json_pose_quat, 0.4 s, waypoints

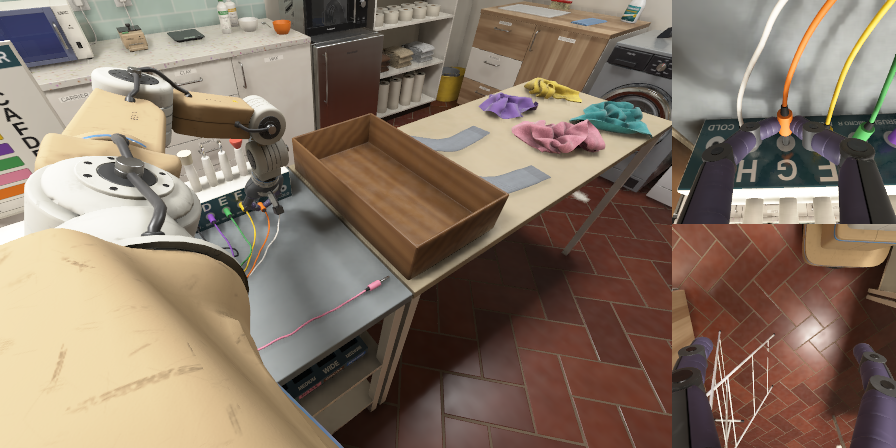R 365 -367 252, 0 0 -100, 0 100 0, 126, tips 0 -74 146, 0 74 147. L 265 696 49, 1 46 -89, -100 2 0, 7, tips 0 13 145, 0 -10 146. Base. Head 55 44. Camera 65 69 590, 41 59 -70, 82 -57 0
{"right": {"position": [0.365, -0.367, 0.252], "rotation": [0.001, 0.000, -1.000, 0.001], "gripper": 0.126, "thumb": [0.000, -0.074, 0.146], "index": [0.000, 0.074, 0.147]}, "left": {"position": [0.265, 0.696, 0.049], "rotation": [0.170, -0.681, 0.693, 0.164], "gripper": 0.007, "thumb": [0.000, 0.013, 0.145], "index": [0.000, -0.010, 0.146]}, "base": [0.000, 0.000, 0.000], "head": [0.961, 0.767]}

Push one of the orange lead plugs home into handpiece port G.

{"left": {"position": [0.266, 0.706, 0.050], "rotation": [0.170, -0.681, 0.693, 0.163], "gripper": 0.000, "thumb": [0.000, 0.001, 0.139], "index": [0.000, 0.008, 0.137]}, "head": [0.959, 0.767]}
